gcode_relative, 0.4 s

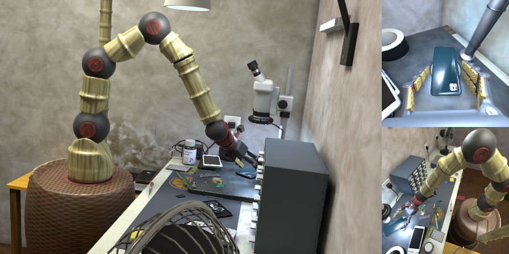R 587 309 52, 44 64 -63, 87 -49 11, 93. Camera 699 -1161 519, -24 95 -22, 96 26 8

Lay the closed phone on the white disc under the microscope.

G91 G1 X-54.8 Y-53.9 Z26.5 A-0.1 B-0.4 C0.1 S92.7
